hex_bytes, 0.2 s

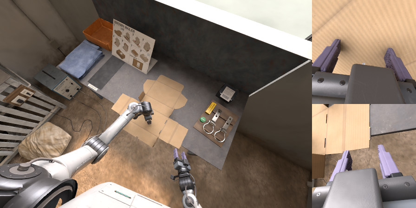R 160 894 -15, -2 64 77, 86 40 -32, 56. L -64 915 246, 0 100 0, 25 0 -97, 93. Base. Camera 1730, 0 93 36, 100 0 0

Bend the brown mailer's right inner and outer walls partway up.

8048007FB80080080068180080080080080080004E800800800
